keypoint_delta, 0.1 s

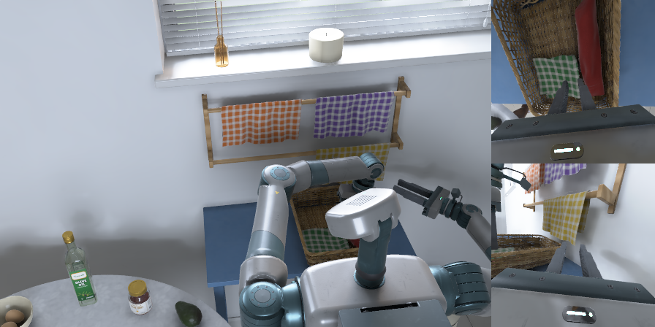R 500 1245 1556, -80 -9 59, 60 0 80, 33. L 286 1284 1393, -23 97 -2, 97 23 9, 25. Base. Camera 1364, -3 58 81, 100 5 0

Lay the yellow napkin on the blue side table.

R500500500 L473464496532501508520510509 B500500500
